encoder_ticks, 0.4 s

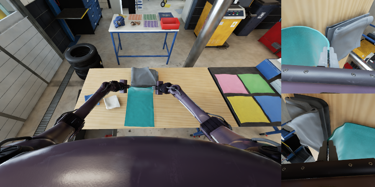R joints 26 23 -39 65 -25 -26 -29, 638 -122 920, 58 32 -75, -80 3 -60, 2. L joints 30 20 -38 59 -30 -23 -34, 650 110 920, 54 -37 -75, 80 -4 60, 3. Torso joints 942. Base. Head 0 58. Camera 128 0 1638, 53 0 -85, 0 -100 0
2345,2305,1605,2790,1759,1756,1715,2,2385,2273,1617,2719,1711,1792,1662,3,942,0,0,2048,2049,2707

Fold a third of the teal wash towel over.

2235,2354,1565,2910,1902,1755,1679,0,2261,2330,1590,2860,1838,1794,1635,0,942,0,0,2048,2049,2707
